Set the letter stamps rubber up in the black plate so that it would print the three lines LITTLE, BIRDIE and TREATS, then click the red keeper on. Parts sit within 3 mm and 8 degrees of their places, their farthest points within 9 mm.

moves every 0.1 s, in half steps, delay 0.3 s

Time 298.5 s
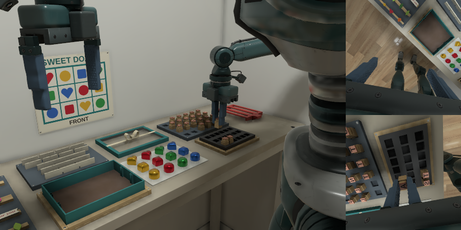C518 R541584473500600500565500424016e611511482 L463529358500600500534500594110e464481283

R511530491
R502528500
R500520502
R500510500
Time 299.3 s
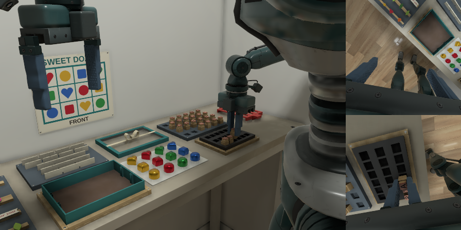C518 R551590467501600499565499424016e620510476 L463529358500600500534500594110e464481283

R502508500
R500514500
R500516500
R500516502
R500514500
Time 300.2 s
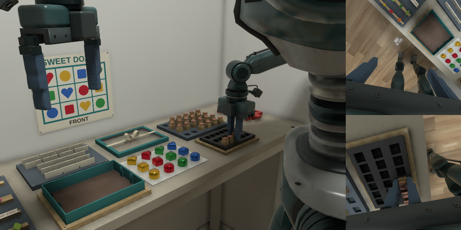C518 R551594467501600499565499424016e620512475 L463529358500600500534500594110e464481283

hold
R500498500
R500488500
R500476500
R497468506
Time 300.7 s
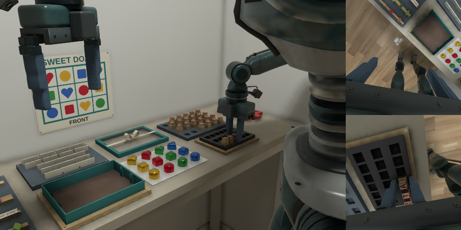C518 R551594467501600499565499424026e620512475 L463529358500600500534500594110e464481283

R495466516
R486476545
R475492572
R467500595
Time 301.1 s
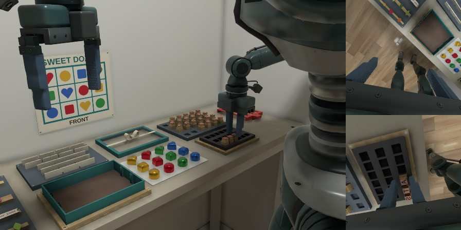C518 R551589468501600499565499424026e620510476 L463529358500600500534500594110e464481283

R464500607
R462500609
R462500609
R462502609
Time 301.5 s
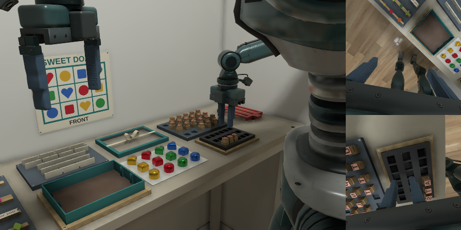C518 R546587481501600499565499424026e616507481 L463529358500600500534500594110e464481283

R462500609e446524515
R464500609
R464502607
R464504605
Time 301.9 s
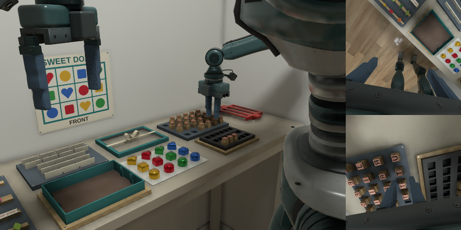C518 R538588504501600499565499424026e606506487 L463529358500600500534500594110e464481283

R465508597
R475508570
R486508539
R495504516
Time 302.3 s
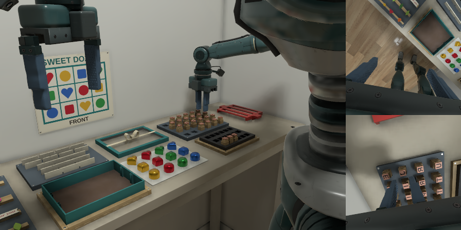C518 R530588529501600498565498424026e592514489 L463529358500600500534500594110e464481283

R498502504
hold
hold
R500510498
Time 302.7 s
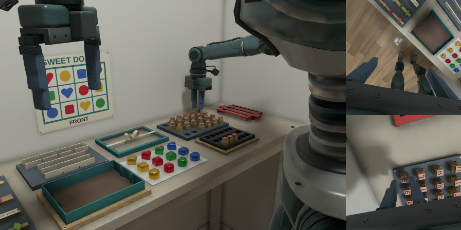C518 R527589537500600499565499424026e581517489 L463529358500600500534500594110e464481283

R502520496
R502528496
R502526500
R498520500
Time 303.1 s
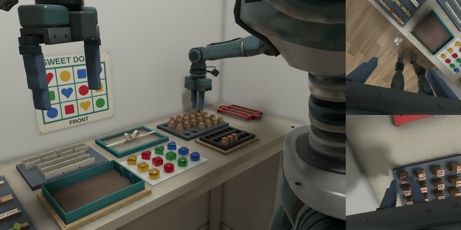C518 R527591536500600499565499424026e581517489 L463529358500600500534500594110e464481283

R498510500
R500504500
hold
R500500500500500500473
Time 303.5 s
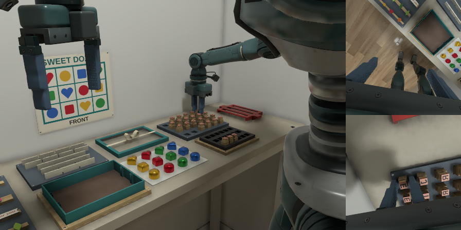C518 R527596536501600499565499424026e580519488 L463529358500600500534500594110e464481283

R500500500
hold
hold
R500498500
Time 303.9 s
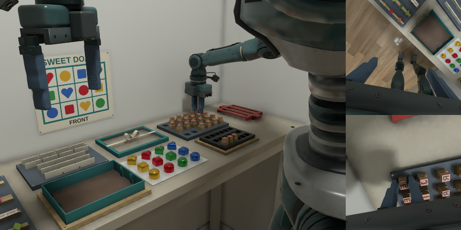C518 R527596536500600499565499424019e580520488 L463529358500600500534500594110e464481283

R500490500
R500476500
R502454498
R505440492
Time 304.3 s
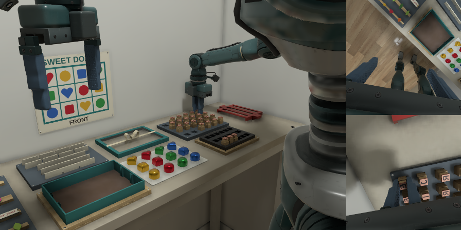C518 R527596536501600499565499424016e580520488 L463529358500600500534500594110e464481283

R513452473
R521474448
R533492423
R541498409
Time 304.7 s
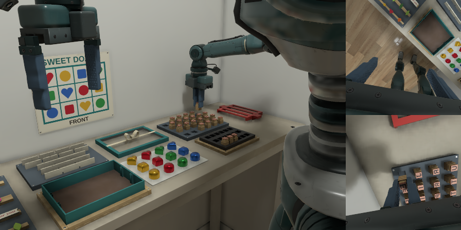C518 R528586535500600500565500424016e584516490 L463529358500600500534500594110e464481283

R541500399e569454494
R542500397e563464488
R543500400e560478479
R543502400e559496469
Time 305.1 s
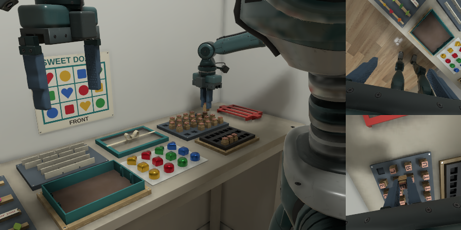C518 R534584521501600500565500424016e598508490 L463529358500600500534500594110e464481283

R543502400
R543502400
R543502402
R543502404e551522448
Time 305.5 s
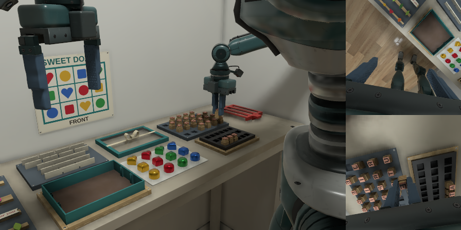C518 R544584497500600500565499424016e611503486 L463529358500600500534500594110e464480283

R536502419e543530446
R526506440e530524457
R513518467
R505528486
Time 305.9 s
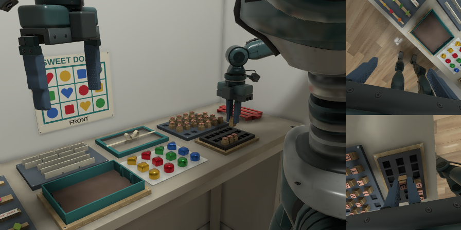C518 R553584477500600500565499424016e623506476 L463529358500600500534500594110e464480283

R500528498
R500520500
hold
hold
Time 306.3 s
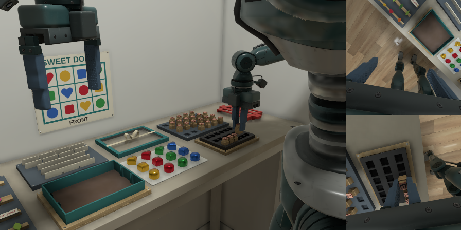C518 R555588470501600499565499424016e626510470 L463529358500600500534500594110e464480283

hold
R500504502
R500510502
R500514502
R500518500
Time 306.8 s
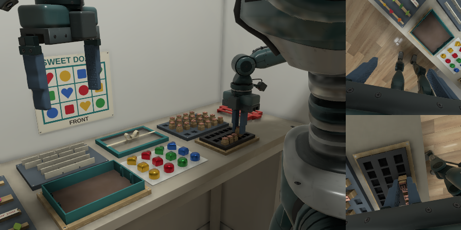C518 R555589470501600499565499424016e626511470 L463529358500600500534500594110e464480283

R500518498
R500514500
R500510500
R500506500500500502510
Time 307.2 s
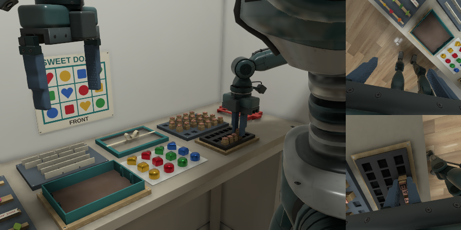C518 R555592471501600499565499424016e625512470 L463529358500600500534500594110e464480283

R500502500
hold
hold
R500498500
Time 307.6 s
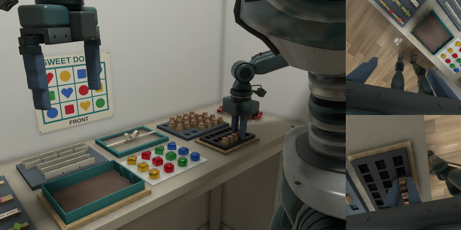C518 R555594471500600499565499424021e625513470 L463529358500600500534500594110e464480283

R500490500
R500480500
R500468502
R497464508
R491474531
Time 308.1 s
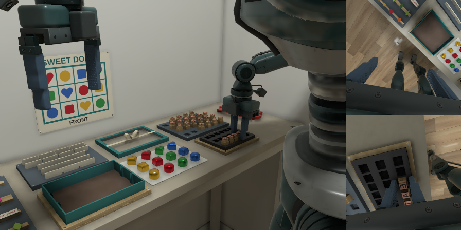C518 R555594471500600499565499424026e625512470 L463529358500600500534500594110e464480283

R485490557
R477500580
R471502592
R471500598
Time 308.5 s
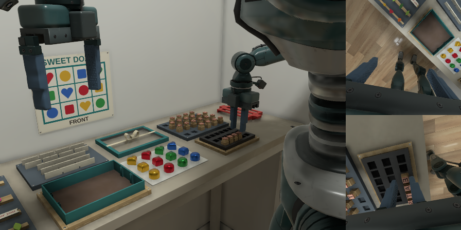C518 R554587473500600499565499424026e626509471 L463529358500600500534500594110e464480283

R471500600500500498500
R469500600
R469502600
R473504594
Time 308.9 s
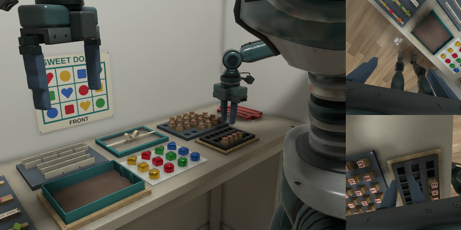C518 R549588492500600499565499424026e618508478 L463529358500600500534500594110e464480283

R476506584
R483506559502500500500
R489506533
R497504512
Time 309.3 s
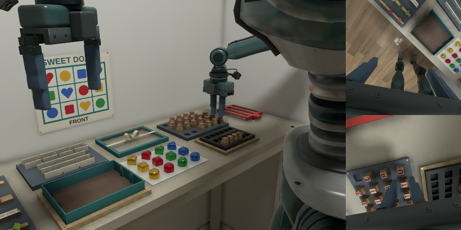C518 R543588512501600499565498424026e607507486 L463529358500600500534500594110e464480283

hold
R500500500
hold
R500502500
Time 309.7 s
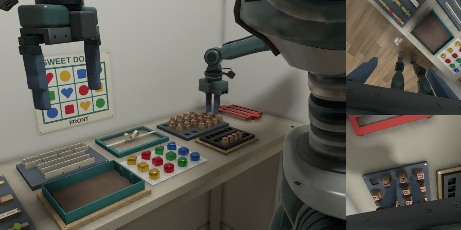C518 R540589521501600499565499424026e602509488 L463529358500600500534500594110e464480283

R500510500
R500520500
R498526500
R500528500
R500520500
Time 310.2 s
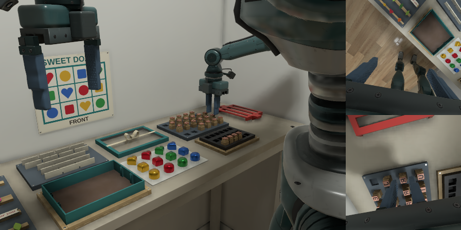C518 R540590521501600500565499424026e602510487 L463529358500600500534500594110e464480283

R500510500
R500502502
hold
R500500500500500500473
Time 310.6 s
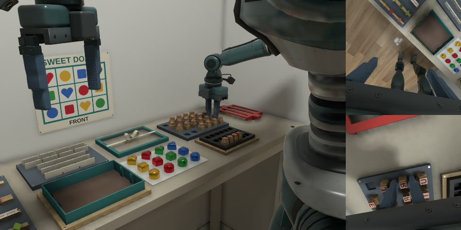C518 R540595521501600499565499424026e600513486 L463529358500600500534500594110e464480283

R500500500
hold
hold
R500498500
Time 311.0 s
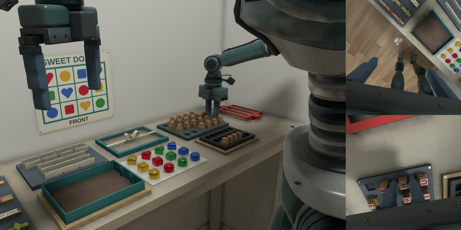C518 R540596521501600500565499424023e600513486 L463529358500600500534500594110e464480283

R500490500
R500476500
R500454498
R505442490e521464508
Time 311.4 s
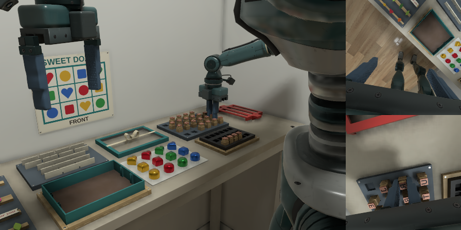C518 R540595521501600499565499424017e600513486 L463529358500600500534500594110e464480283

R513452469
R523476442
R534492419
R541500403
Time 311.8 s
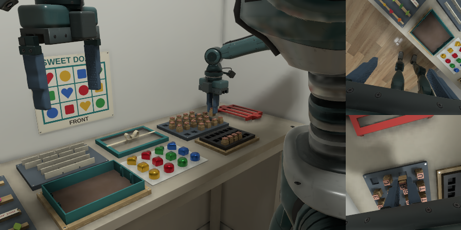C518 R540587520501600500565499424016e603508488 L463529358500600500534500594110e464480283

R544502398
R544502398
R541500399e558526437
R541500401e555538425
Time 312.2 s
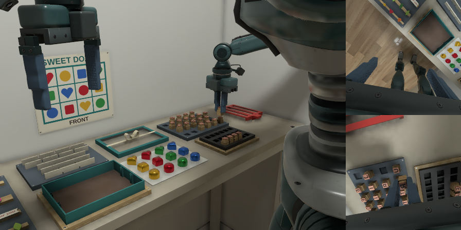C518 R547584505501600500565500424016e614505483 L463529358500600500534500594110e464480283

R534502415e545542422
R526506434e532530437
R515518463e513518465
R507528485
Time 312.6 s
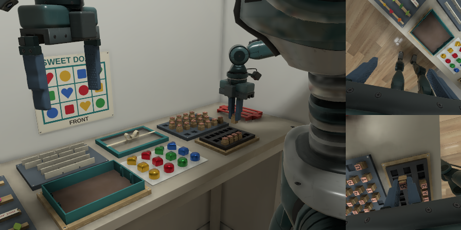C518 R556584484501600500565500424016e627510470 L463529358500600500534500594110e464481283

R500528498
R498520500
R500510500
R500504500
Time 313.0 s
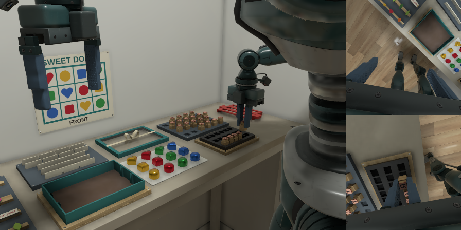C518 R560587474501600500565499424016e631515461 L463529358500600500534500594110e464480283

hold
hold
R500502500
R500508502
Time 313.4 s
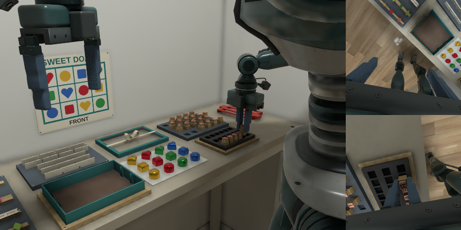C518 R560590474501600500565499424016e630516461 L463529358500600500534500594110e464480283

R500514502
R500518500
R500516500
R500514500
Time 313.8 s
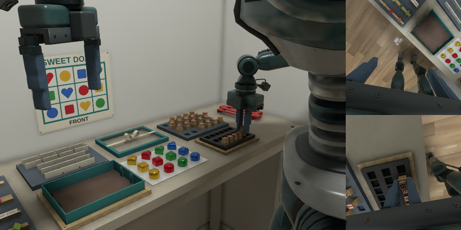C518 R559591474501600499565499424016e630516461 L463529358500600500534500594110e464480283

R500510500
R500506500500500500510
hold
hold
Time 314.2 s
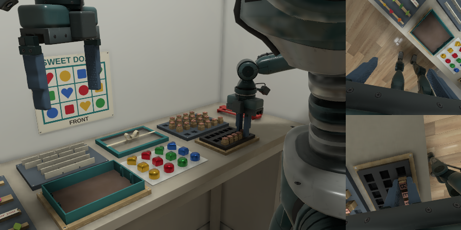C518 R560594474501600499565499424016e629517461 L463529358500600500534500594110e464480283

hold
R500498500
R500488500
R500476500
R497466506
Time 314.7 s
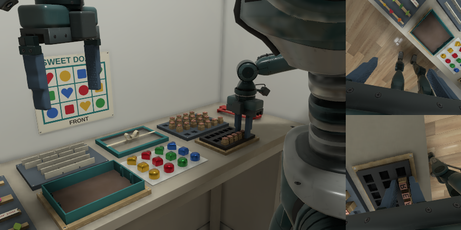C518 R560594474501600500565499424026e629517461 L463529358500600500534500594110e464480283

R493466515
R476478542
R459492571
R445500591
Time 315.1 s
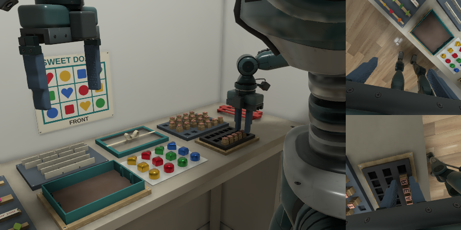C518 R559589475501600500565499424026e630516461 L463529358500600500534500594110e464480283

R443500597
R443502597
R448504590
R462506565
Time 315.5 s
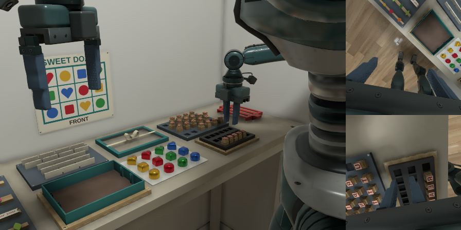C518 R550588490501600499565499424026e622516470 L463529358500600500534500594110e464480283

R478506538
R491506515
hold
R500500500
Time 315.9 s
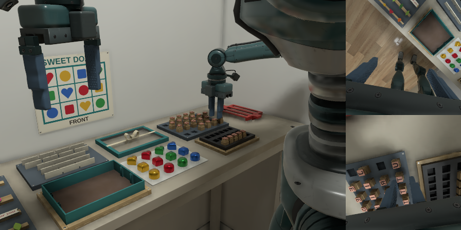C518 R541589506501600499565498424026e609516480 L463529358500600500534500594110e464480283

hold
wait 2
R500510498
R500520498
R500528500
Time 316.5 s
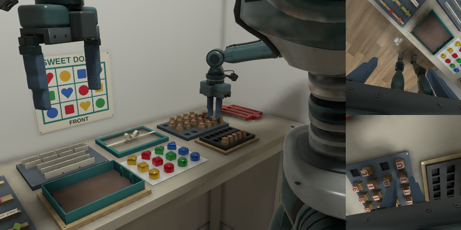C518 R540589508501600499565499424026e607517481 L463529358500600500534500594110e464480283

R500528500
R500522500
R500512500
R500504500
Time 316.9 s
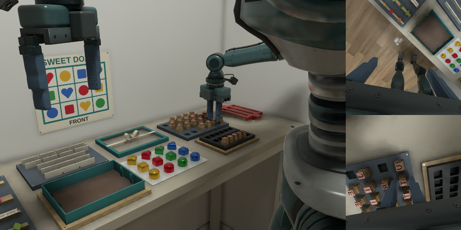C518 R540593508501600499565499424026e607518480 L463529358500600500534500594110e464480283

R500500500
R500500500500500500473
hold
hold
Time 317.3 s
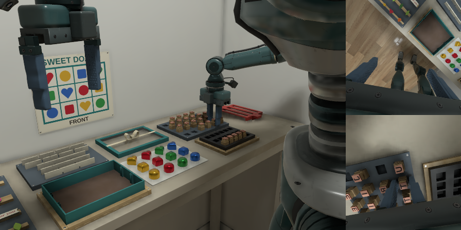C518 R540596507501600499565499424026e606520480 L463529358500600500534500594110e464480283

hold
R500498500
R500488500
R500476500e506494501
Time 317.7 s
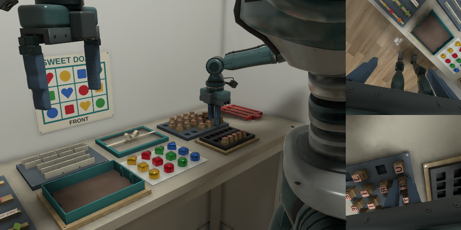C518 R540596507501600499565499424017e606520480 L463529358500600500534500594110e464480283

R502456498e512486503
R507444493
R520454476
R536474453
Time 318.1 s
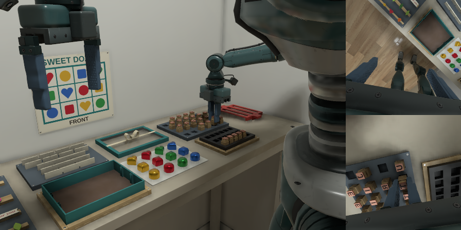C518 R540592507501600499565499424016e606519480 L463529358500600500534500594110e464480283

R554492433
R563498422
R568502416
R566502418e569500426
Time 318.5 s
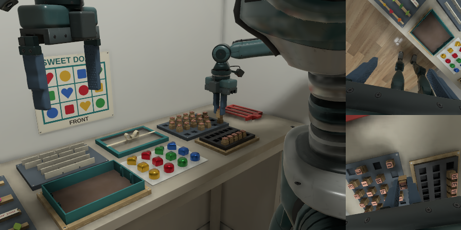C518 R545584501501600500565499424017e613515478 L463529358500600500534500594110e464480283

R557504429e554514421
R543506446e539516429
R525518470e518512459
R509528489
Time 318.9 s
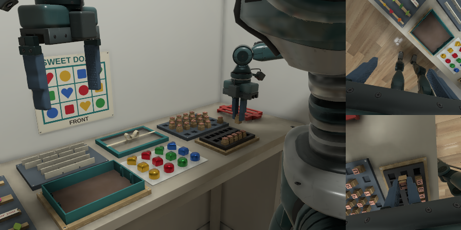C518 R559584484501600500565499424016e628514465 L463529358500600500534500594110e464480283

R500528498
R498520500
R500510500
hold
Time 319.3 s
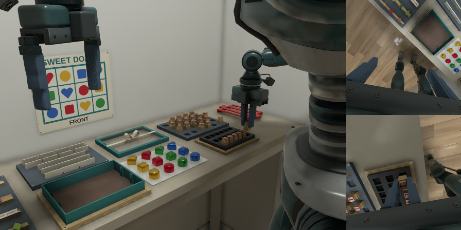C518 R564588478501600499565499424016e633517455 L463529358500600500534500594110e464481283

hold
R500504500
R502508500
R500514502
R500518500
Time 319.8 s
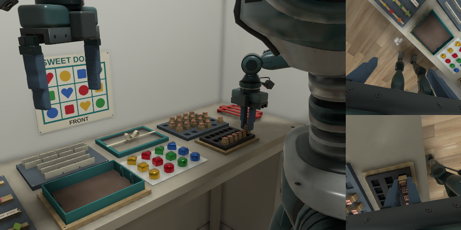C518 R564590478501600499565499424016e632518455 L463529358500600500534500594110e464481283

R500518500
R500514500
R500508500
R500504500500500500510
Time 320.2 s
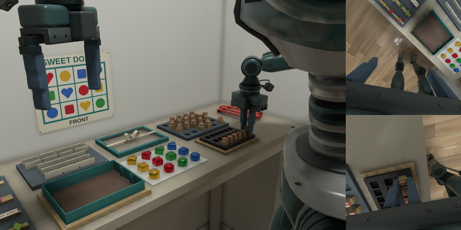C518 R564592478501600499565499424016e632518455 L463529358500600500534500594110e464481283

R500502500
hold
hold
R500498500
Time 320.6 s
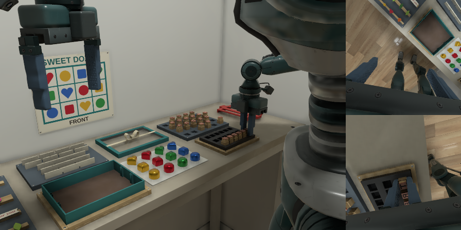C518 R564594478501600499565499424019e632519455 L463529358500600500534500594110e464481283

R500490500
R500478500
R498468504
R493464509
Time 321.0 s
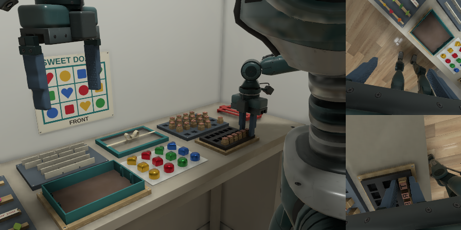C518 R564594478501600499565499424026e632519455 L463529358500600500534500594110e464481283

R477476530
R457490550
R441500569
R432500580
